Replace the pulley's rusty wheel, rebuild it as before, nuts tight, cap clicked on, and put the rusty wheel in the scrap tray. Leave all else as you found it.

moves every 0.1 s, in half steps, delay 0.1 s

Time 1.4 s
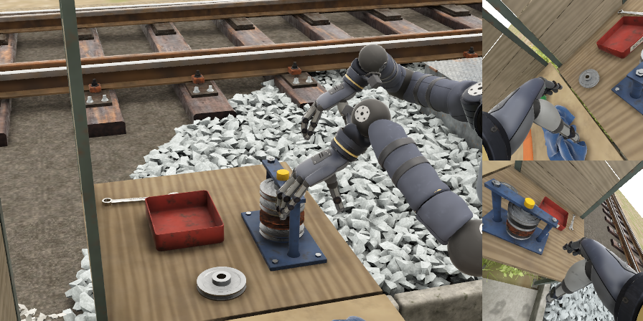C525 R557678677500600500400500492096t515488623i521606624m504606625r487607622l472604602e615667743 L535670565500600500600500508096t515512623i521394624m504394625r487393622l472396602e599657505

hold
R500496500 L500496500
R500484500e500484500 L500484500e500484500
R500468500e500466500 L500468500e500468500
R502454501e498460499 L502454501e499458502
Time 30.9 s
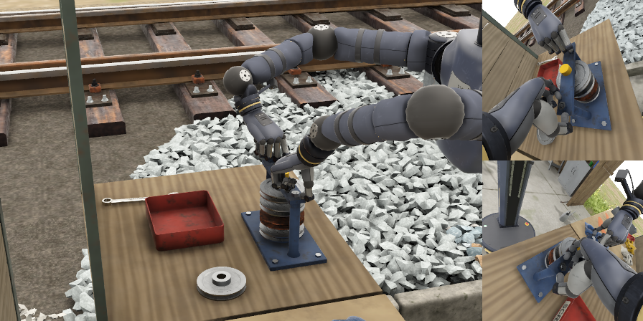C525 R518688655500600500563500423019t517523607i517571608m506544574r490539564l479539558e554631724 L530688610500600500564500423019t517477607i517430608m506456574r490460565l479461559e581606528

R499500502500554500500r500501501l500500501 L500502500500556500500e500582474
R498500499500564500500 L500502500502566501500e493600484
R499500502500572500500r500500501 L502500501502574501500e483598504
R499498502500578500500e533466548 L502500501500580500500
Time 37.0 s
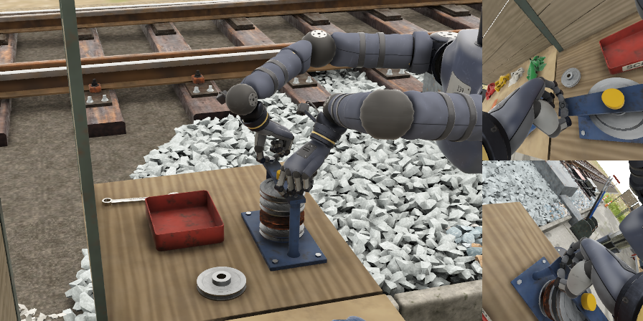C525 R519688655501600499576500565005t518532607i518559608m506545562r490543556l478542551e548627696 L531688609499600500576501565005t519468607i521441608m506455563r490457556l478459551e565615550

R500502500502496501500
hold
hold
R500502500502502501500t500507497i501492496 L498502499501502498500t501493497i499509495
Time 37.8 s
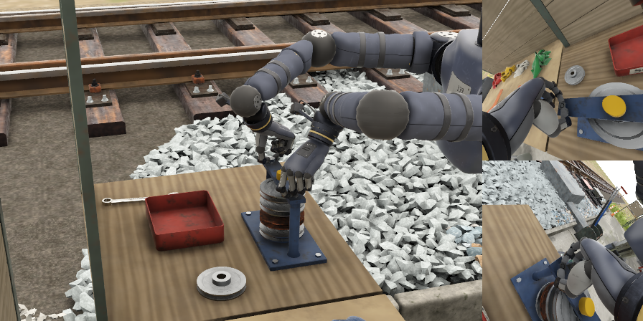C525 R519688655501600500573499568006t519532607i518560608m506545562r490543556l478542551e548627696 L531688609499600500573500568005t519468607i520440609m506455563r490457556l478459551e564616551

R498502499502582501500t500495501i500507500m500500501r500500501l500500501 L498500499500580500500t499506500i500493500m500500501r500500501l500500501
R498500499500596500500t499491501i499509500m500499506r500500503l500498504 L501498498500596500500t498510500i498491500m500501505r500502503l500500503
R498500499500598500500t499495499i499507499m500500507r500499504l500499503e505510552 L500500500500600500500t498506499m500502507r500502506l500501503e549496421
R497498501500598500500t499498499i499503499m500500506r500498507l501498505 L499500502500600500500t499502499i497497499m500501507r500501504l501502505
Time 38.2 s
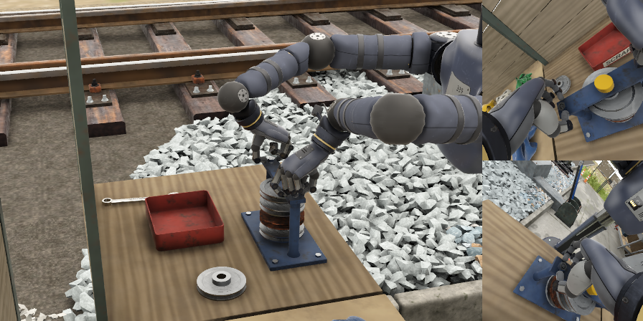C525 R519689655500600500598500522016t518525608i518567608m506544564r490543557l478541552e549630700 L530689609500600500597500522016t518476607i521433609m506456565r490458557l478459552e571614539

R497498501500596500500t499501499m500500506l500500503 L499498502500598500500m500500506l501501503
R499500502500584500500m500499505r500500503l500500503e517500576 L497498501502586501500t499498500i498500499r500500502e537488461
R499500502499572502500r500500502l500500502 L499498502502572501500l500500502e524472484
R497500501499566502500r500500502 L500498500500566500500m500500501r500500502
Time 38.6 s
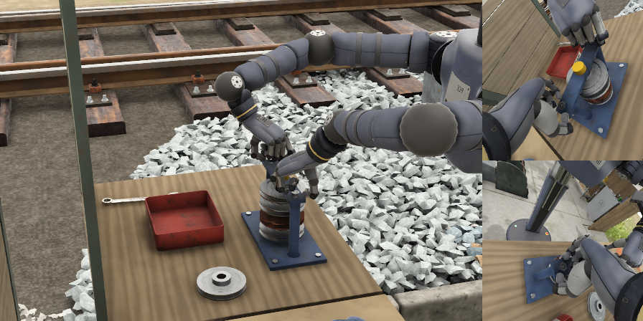C525 R518689655500600501585500448019t517523607i517571608m506544573r490541564l478540557e552630718 L530689609500600500585500448019t517477606i517430607m506457573r490459562l478460556e581610527

R499498502500560500500 L498498499500560500500r500500502
R499500502500556500500r500499501l501500501 L496498500502556501500r500500502l500500501e502524490
R499500502499554502500e523490550 L497500501502556501500l501500501e499562480
R500500500500558500500 L500502500500560500500r500500501e497584481
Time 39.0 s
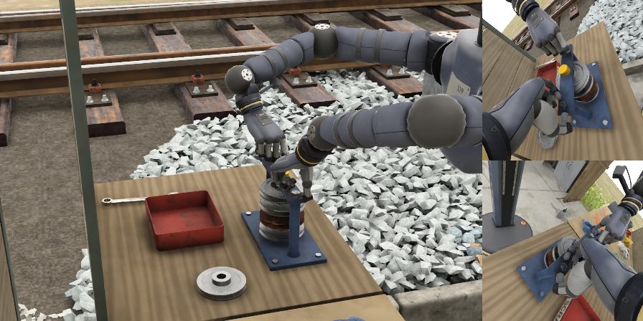C525 R518689655500600501558500419019t517523606i517571608m506543574r490541566l478540558e555630727 L530688609500600500559500419018t517476606i517430607m506457574r490459564l478460558e582611526

R498500499500568500500l500499501 L502500501500570500500r500501501e489598496
R499500504500576500500 L501500503500578500500l500501501e480590511
R499498504499580502500e531464545 L501500503500582500500
R501500503499582502500e528448533 L501500503500582500500
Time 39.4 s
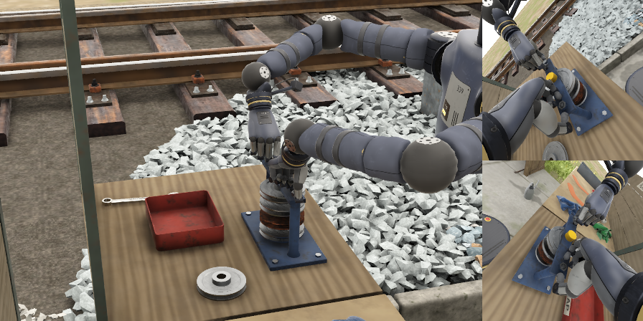C525 R517689655500600501511501401019t517523606i517571608m506543574r490540566l479539559e561626738 L530688610500600500511500401018t516476606i517430607m506457574r490460566l479461559e579630525

R502498501497576501500e522430515 L501500503502576501500
R502500501498566499500 L504502501500566500500
R500498500500558500500 L502500501500558500500
R500500500501556498500e502466490 L500500500500556500500
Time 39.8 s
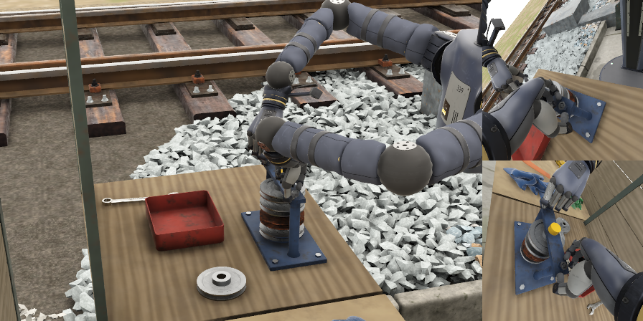C525 R518689656500600500457500410019t517523606i517571608m506543574r490540566l479539560e566613742 L530688610500600500456500410018t516476606i517430607m506457574r490460566l478461560e572635535

R500500500501558498500e499506502 L500500500499558502500
R499500502500562500500e494540509 L501500503499560502500
R499500504499566502500e491556507 L501500503500562500500e474488554
R499498502499578502500e481550488 L502500501500574500500
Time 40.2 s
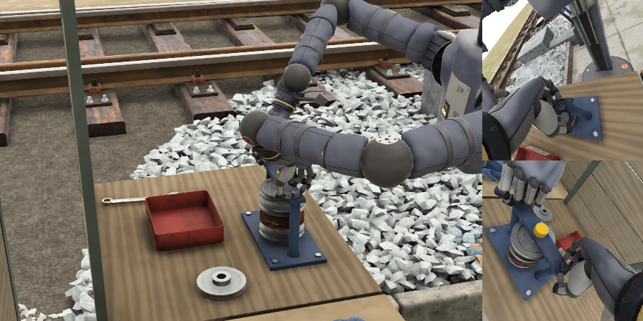C525 R518689656501600501423501437019t517523606i517570608m506543574r490540566l479539560e565613741 L530689610500600501422500437018t516476606i517430607m506457574r490460566l478461560e566635545

R500500500500590500500 L503502499499590502500
R500498500502596501500 L503500499499598502500e476472570
R501498498502596501500 L503500499497596501500e481446568
R503500499502566501500 L501498498497564501500
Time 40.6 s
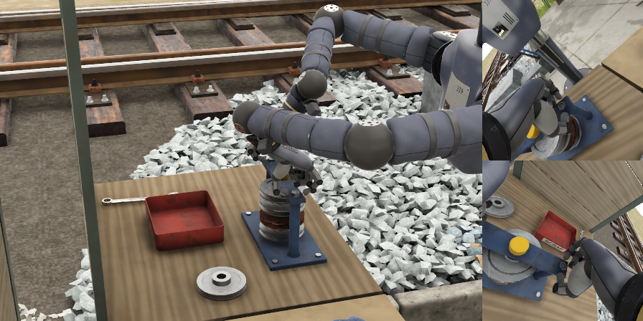C525 R518689657501600500400501496019t517523606i517570608m506543574r490540566l479539560e560620735 L531689610500600501400500497018t516476606i517430607m506457574r490460566l478461560e560632559

R502500501502526501500 L502498501500526500500
R500500500500506500500
hold
hold
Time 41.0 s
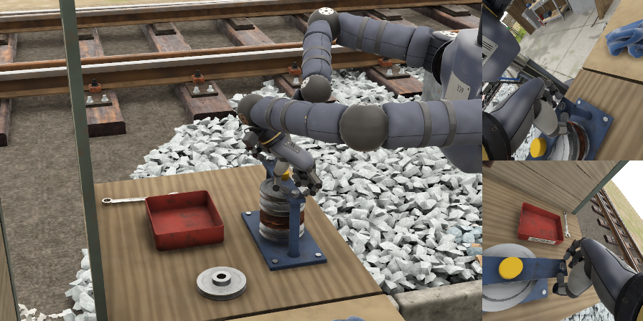C525 R518688657500600500403500526019t517523606i517570608m506543574r490540566l479539560e556620728 L531688610500600500404500526018t516476606i517430607m506457574r490460566l478461560e559627564

Rt500503500i500498500 Lt501498500i500502500
Rt500505500i500495500 Lt501495500i500505500
hold
Ri501495500 Li500505500
Ri501495500 Lt500498500i500505500
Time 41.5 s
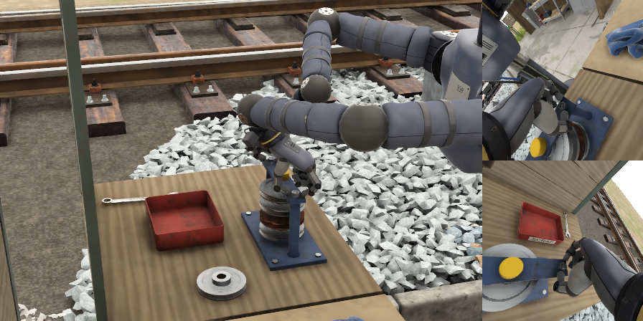C525 R518688656500600500403500526012t517528607i517566608m506543574r490540566l479539560e556620727 L531688610500600500403500526012t517472606i517434607m506457574r490460566l478461560e559627564

Rt501502500i501495500 Li501505500
Rt500502500i500495500 Lt500498500i501505500
Rt500503500i500495500 Lt500497500i500505500
R500500500500490500500t500504500i500495500 L500500500500490500500t500496500i499500500e501492498
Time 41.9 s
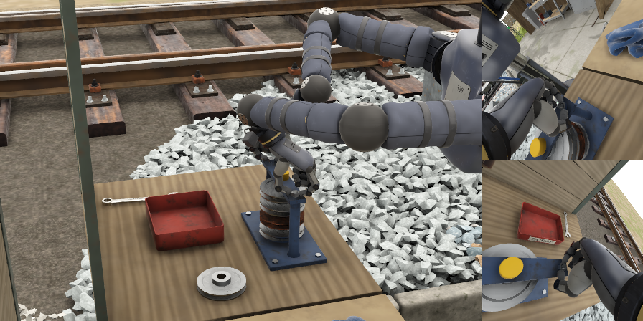C525 R518688656500600500403500526008t517530607i518561608m506543574r490540566l479539560e556620727 L531688610500600500403500526007t517470607i518439608m506457574r490460566l478461560e559627564

R500500500500476500500t500501499i500498499 L500500500500474500500t500499499i500502499
R500500500500446500500t501505497i501495496m500500498r500501498l500501498 L500500500500446500500t501495497i501506497m500500498r500499498l501499498
R501502498500416500500t501509495i502490494m500500497r500500497l501500497 L498502499500418500500t501491495i502511494m500500497r500500497
R501500498500406500500t501511495i502489494m500500497r500500497l501501497e539498563 L498500499500406500500t502490495i503512494m500500497r500500497l501500497e519504437
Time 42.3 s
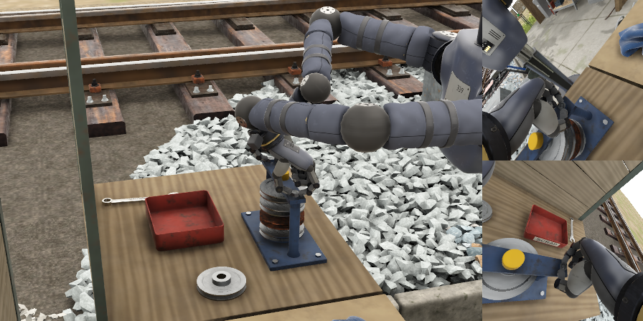C525 R518689656500600500400500505006t518531606i518559608m506543573r490540565l478539559e559620733 L531688610500600500400500505006t517469606i518440608m506457573r490460566l479461559e560627561

R499500497500406500500t501511495i503488494m500500497r500500497l501501497 L496500499500406500500t501489495i502513493m500500497r500500497l501500497
R501500498500416500500m500500497r500500497e525482529 L497500497501416498500m500500497r500500497
R501500498498430499500m500500497r500500497l500500498e513486512 L499500497502428501500m500500497r500500497l500500498e529496438
R501500496498436499500i499487493m500500497r500500497l500500498 L499500497502436501500m500500497r500500497l500500498
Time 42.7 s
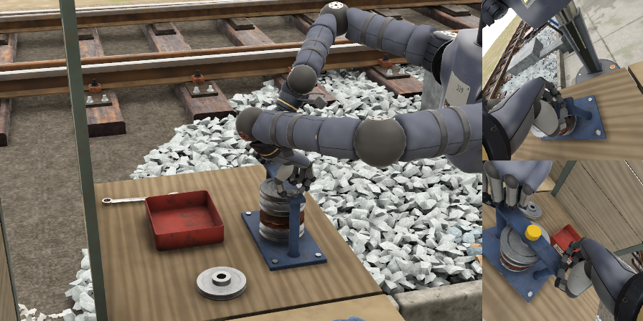C525 R517689656500600501419501441004t517533606i521560608m507543569r490540561l479540555e565618743 L530688611500600500419500441004t518468606i518440608m507457569r490460562l479461556e564628547

R501500496498436499500 L499500497500436500500
R501500498500436500500m500500497r500501497l500501498e497538503 L499500497500436500500m500500497r500499497l500499498e531488450
R499500497499436502500e492566499 L499500497500436500500
R499502497500426500500e487586488 L499500497500428500500e518490473
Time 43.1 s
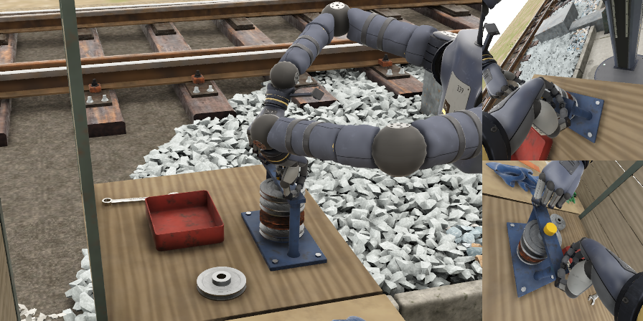C525 R518688656501600500461500408004t518532607i518560608m507544565r491541558l479541553e566626744 L530688610500600500462500407004t518468606i518440608m507456565r490460558l479460553e573625534

R501502498500414500500m500501498r499501499l500501499 L500500496500416500500m500499498r500499499l500499499e540464454
R501502498500416500500e472548456 L500500496501416503500
R501502496500426500500 L501500496500428500500
R501502498500434500500m500501499r500501499 L501502498500436500500m500499499r499499499l500499499
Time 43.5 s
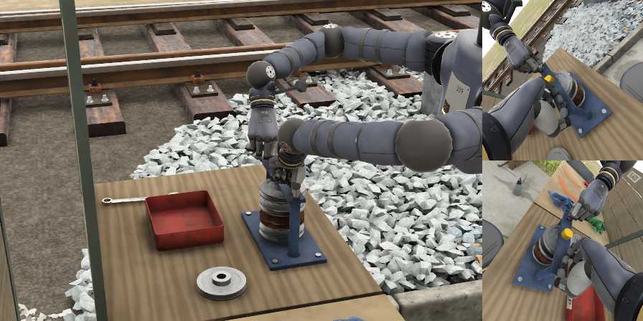C525 R518688655500600500513500401005t518532607i518560608m507544563r490542557l478542552e562636739 L530688610500600500514500401005t518468606i518440608m507456563r490459557l478459552e579618527

R501502498500440500500 L501502498500442500500
R503502499500448500500e477498456 L501502498500448500500
R503502499502452501500 L501502498498452499500e503444525
R503502499502454501500 L503502499499454497500e501482507
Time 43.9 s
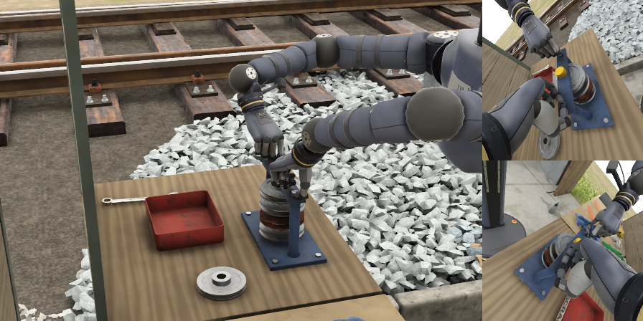C525 R518688655501600499555499417005t518532607i518560608m507545562r490542556l478542551e556638729 L530688609499600500555501417005t518468606i518440608m507455562r490458556l478458551e581605529

R503502499502452501500 L503502499499452497500e498524488
R503502499502438501500e478488442 L503502499499438497500e491564479
R503502499502424501500 L503502499500422500500e482568491
R503502499502412501500 L501502498500412500500
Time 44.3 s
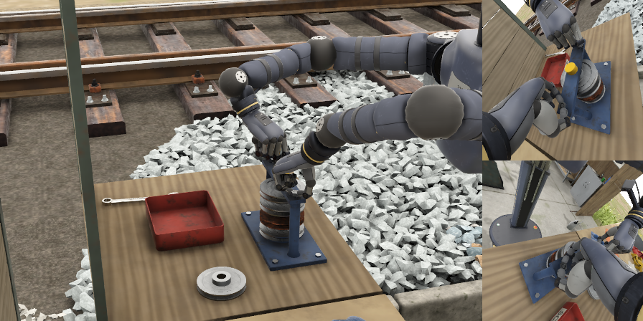C525 R518688655500600499583499444005t518532607i518560608m507545562r490542556l478542551e552637718 L530688609501600500583499444005t517468606i518440608m507455562r489458556l478458551e581608528

R504502500502406501500e484478422 L503502499498404499500
R504502501502402501500e486456428 L503502499498400499500
R502502501502400501500e494460439 L502502501498400499500
R502502501502400501500 L502502501498400499500
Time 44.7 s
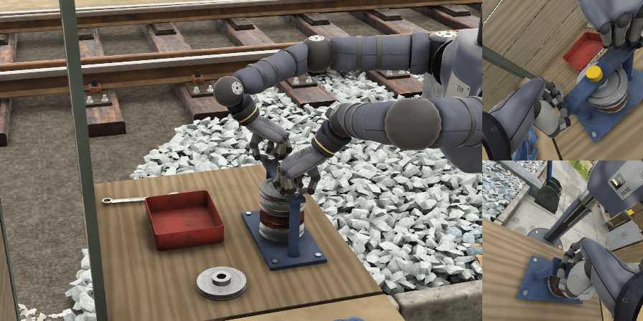C525 R519688655501600499600500510006t518532607i518559608m507545562r490542556l478542551e549631702 L530688609500600500600500510005t518468606i518440608m507455562r489458556l478458551e573613536

R501502503502402501500e499476471 L502502501499402497500e459500585
R501502503502430501500 L500502500499430497500
R499502502504470501500 L500502500498468499500
R500502500
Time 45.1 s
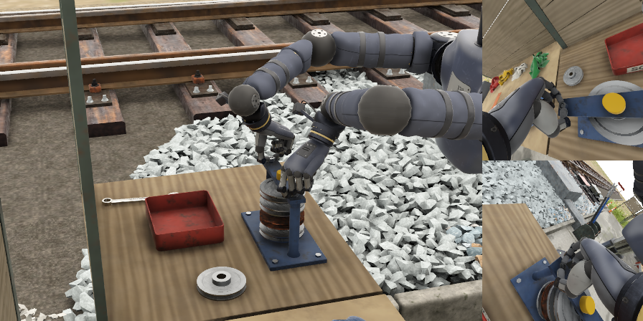C525 R519688655501600499573500569006t519532607i518559608m507545562r490542556l478542551e548626696 L531688609499600500573500568005t517468606i518440608m507455562r489458556l478458551e565614552

hold
Rt499510495i502489494r500501500 Lt500491496i502512494r500499500
Rt500505498i501495497 L498502499499502497500t500496498i501506497
R500502500501502503500t500499500i500501500r500499500 L498502499499504497500t500501500i500499500r500501500
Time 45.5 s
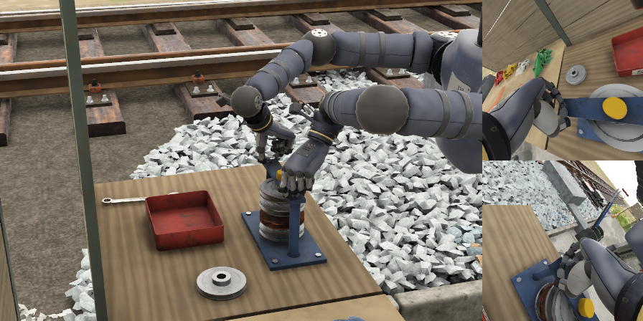C525 R519688655501600500571499571006t519532607i518559608m507545562r490543556l478542551e548626695 L531688609499600500571501571005t517468606i518440608m507455562r490457556l478458551e564614552

R500502500501508503500t500498500i500502500r500499500 L498502499501506498500t500502500i500498500r500501500
R499502502501514503500t500496500i500503500 L498502499501512498500t500503500i500497500
R497502501502538501500t500496501i500504500 L498502499501538498500t500504501i499496500
R496500499500574500500t499491500i499510500m500499504r500499502l500499501e500512515 L498500499501572498500t499509500i498491500m500501504r500501502l500501501e529486445
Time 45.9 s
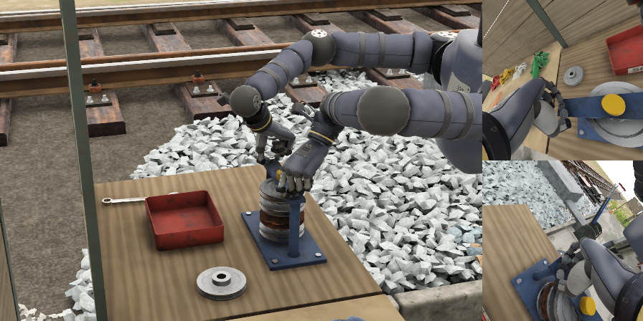C525 R519689655500600500581499559011t519528607i518562608m507545562r490542556l478542551e548628696 L530689609500600500581500559010t517471607i518437608m507455562r490458556l478458551e566614549

R498500499499594502500t499495500m500499506r500499506l501498505 L499500497500594500500t499507500i499492500m500501506r500501506l501502505
R498498499502598501500t498497499i499505499m500500506r500499506l500499503 L500498500500598500500t500503499m500500506l500501504e547496420
R498500499500598500500m500500506l500499505 L500498500500598500500m500500506l501502504
R497500501499598502500m500500505r500500502l500499504e511502574 L499500502500600500500m500500505r500500502l501502503e548500435
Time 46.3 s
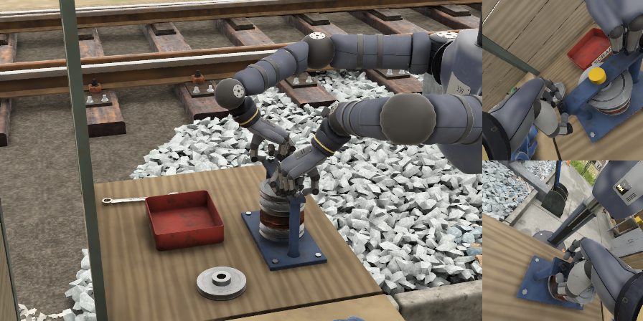C525 R519689655500600501600500500020t517523607i517570608m507545569r490541562l478540555e549630702 L530688609500600500600500501020t517477606i517429608m507455569r490459562l478460555e572612537

R499500504500588500500m500499505r500500502 L499500502502590501500m500501505r500500502l501501503
R499498502500574500500r500500502l501499502 L499498502502576501500r500500502e525476480
R499500502500568500500r500500502 L500500500503568499500r500500502l500500502
R499500502497562501500r500500502e521494560 L497498501503562499500r500500502e508488497
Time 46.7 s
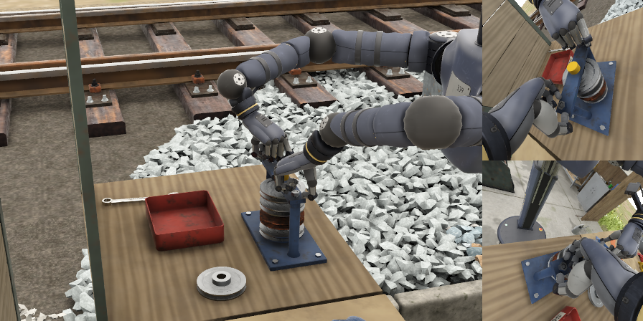C525 R518688655500600501577500436019t517523606i517570607m507544574r490540565l479539559e553631720 L530689609501600499576499435019t517477606i517429608m507456574r490459564l479461558e581608527

R499500502497556501500 L497498501502556501500
R499498502500554500500 L497500501499552502500e499542487
R500500500500554500500 L499500502499554502500e497572481
R498500499500560500500 L500500500500562500500
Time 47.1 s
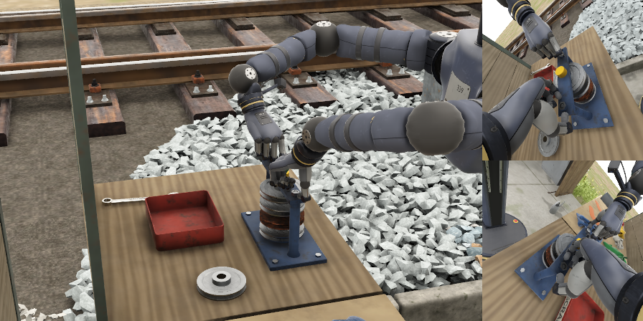C525 R518688655500600500548500412019t517523606i517570607m507544574r490540566l479539559e556629729 L530688610500600499549500413019t517477606i517429608m507456574r490459566l478461559e582612526

R499500502500568500500 L501500498500570500500
R500500504500574500500e531472547 L501500503500576500500
R500500504499578502500 L502500505500580500500
R499498502499580502500e523438522 L503500503502580501500e464528548
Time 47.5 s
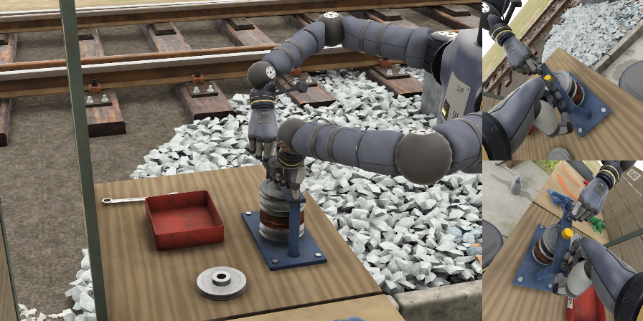C525 R517689656500600501497501400019t517523606i517570607m507544574r490540566l479539559e562626739 L530688610500600499498499400019t517477606i517429608m507456574r490459566l478461559e578625527

R500498500500572500500 L502500501502572501500
R501498498500560500500e509428489 L502500501500562500500
R503500499500556500500e504446484 L502502501500556500500
R501500503500556500500e502482494 L500500500500556500500
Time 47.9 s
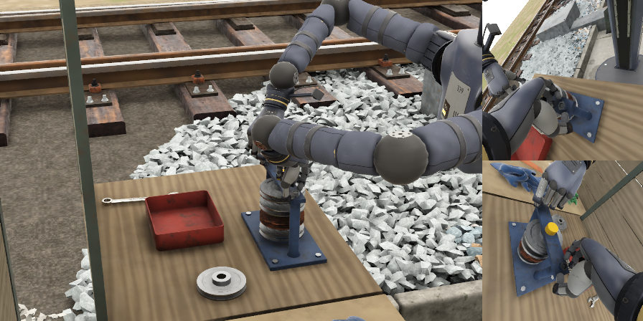C525 R518689656500600501444501417019t517523606i517570607m507544574r490540566l479539559e566609740 L530688610500600501444501417019t517477606i517429608m507456574r490459566l478461559e569631538

R501500503500560500500e498522506 L502502501497560501500
R499500502500564500500e493546508 L501500503497562501500
R497498501499570502500e487556501 L501500503500566500500
R497500501499582502500 L503500499500580500500
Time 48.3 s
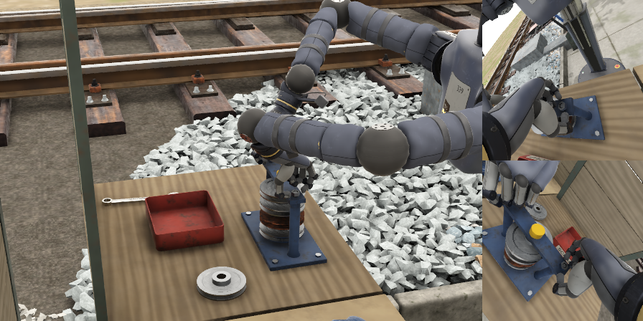C525 R518689656501600501416501446019t517523606i517570607m507544574r490540566l479539559e565614741 L530688610500600500416500446019t517477606i517429608m507456574r490459566l478461559e565631547

R500500500500594500500 L503502499500594500500e476492570
R503498499500600500500 L503500499500598500500e478478571
R503498499502588501500e462508433 L503500499499586502500e485468554
R502500501502550501500 L501500498499548502500
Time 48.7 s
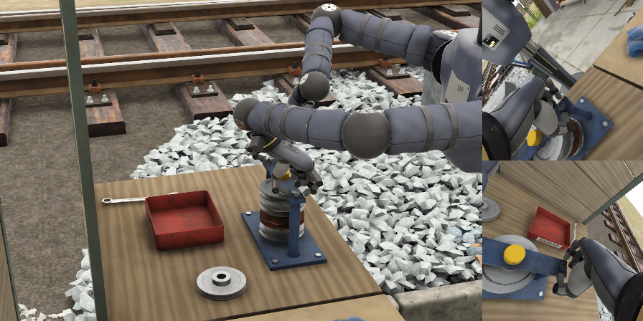C525 R518688656500600499401500512019t517523606i517570607m507544574r490540566l479539559e559618733 L531688610500600501401500512019t517477606i517429608m507456574r490459566l478461559e560629561

L500500500
R500500500 L500498500500502500500
hold
hold
